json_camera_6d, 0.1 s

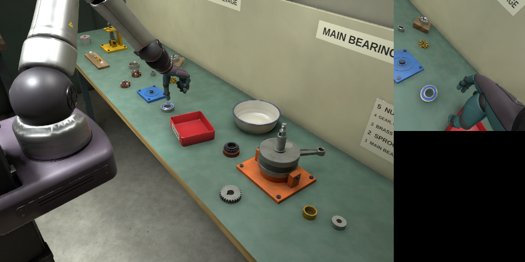R -79 -144 1212, 1 82 58, 68 -43 59, 62, tips 15 8 124, 24 85 125, 7 85 125, -10 40 66, -22 39 59. Base. Camera 692, -1 -81 -58
{"arm": {"position": [-0.079, -0.144, 1.212], "rotation": [-0.729, -0.390, 0.563, 0.685, -0.428, 0.590], "gripper": 0.062, "thumb": [0.015, 0.008, 0.124], "index": [0.024, 0.085, 0.125], "middle": [0.007, 0.085, 0.125], "ring": [-0.010, 0.040, 0.066], "little": [-0.022, 0.039, 0.059]}, "base": [0.000, 0.000, 0.000]}

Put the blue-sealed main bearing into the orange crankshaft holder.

{"arm": {"position": [-0.116, -0.143, 1.265], "rotation": [-0.729, -0.392, 0.561, 0.684, -0.429, 0.589], "gripper": 0.062, "thumb": [0.015, 0.008, 0.124], "index": [0.024, 0.086, 0.125], "middle": [0.007, 0.086, 0.125], "ring": [-0.010, 0.041, 0.066], "little": [-0.021, 0.039, 0.060]}, "base": [0.000, 0.000, 0.000]}
